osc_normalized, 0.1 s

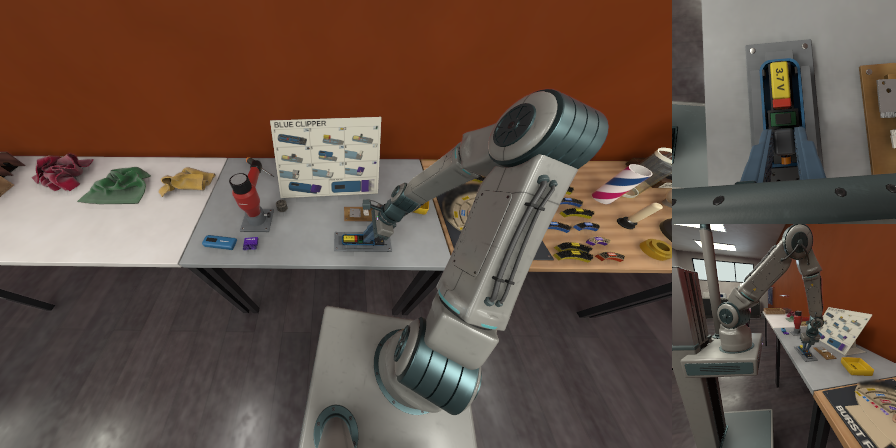R 455 121 44, -6 40 -91, 99 15 0, 21. Base. Camera -4 162 729, 58 9 -81, 16 -99 0

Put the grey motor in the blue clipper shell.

[0.001, 0.000, -0.015, 0.000, 0.000, 0.000, 1.00, 0.000, 0.000, 0.000]
